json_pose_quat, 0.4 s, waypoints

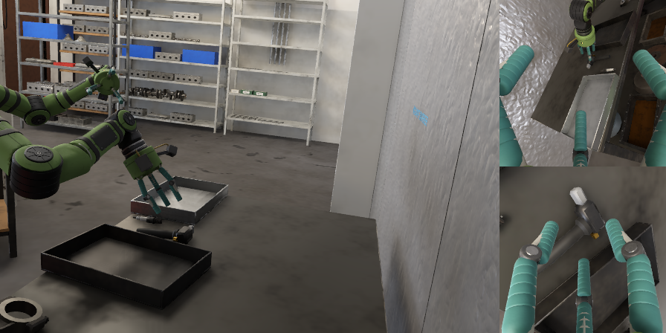R 516 -378 91, 42 -41 -81, 58 -56 59, 56. L 487 89 324, -21 -97 -12, -94 23 -26, 102. Camera 101 -1397 482, 52 82 -25, 85 -52 9
{"right": {"position": [0.516, -0.378, 0.091], "rotation": [0.285, 0.875, 0.374, 0.120], "gripper": 0.056}, "left": {"position": [0.487, 0.089, 0.324], "rotation": [0.457, 0.389, -0.638, 0.482], "gripper": 0.102}}

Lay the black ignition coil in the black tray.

{"right": {"position": [0.516, -0.400, 0.072], "rotation": [0.285, 0.876, 0.370, 0.120]}}
